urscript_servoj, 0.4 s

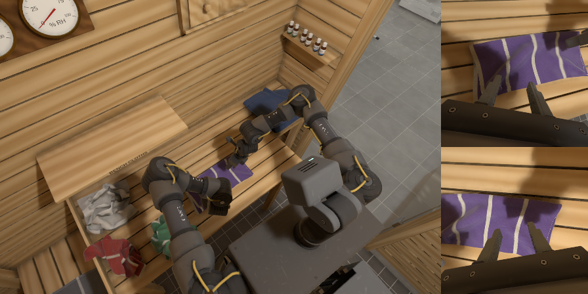R joints 89 23 -118 107 -50 -21 -34, 514 -128 86, 24 16 -96, 39 -92 -6, 50. L joints 86 -2 -126 123 -71 -55 18, 425 41 89, 53 -19 -82, -32 -95 1, 49. Torso joints 805. Base. Camera 51 262 1189, 44 -30 -85, -54 -84 2
servoj([1.5590, 0.3961, -2.0667, 1.8625, -0.8811, -0.3648, -0.5856]) # right
rq_move(140) # right
servoj([1.5088, -0.0294, -2.1949, 2.1522, -1.2411, -0.9674, 0.3211]) # left
rq_move(140) # left
set_torso([0.805])
set_base([0.000, 0.000, 0.0000])

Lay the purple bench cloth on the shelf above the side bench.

servoj([1.5304, 0.1756, -2.0311, 1.5322, -1.0140, -0.1243, -0.4215]) # right
servoj([1.4889, -0.2413, -2.1910, 1.9438, -1.3703, -0.7944, 0.6196]) # left
set_base([0.000, 0.000, -0.0005])
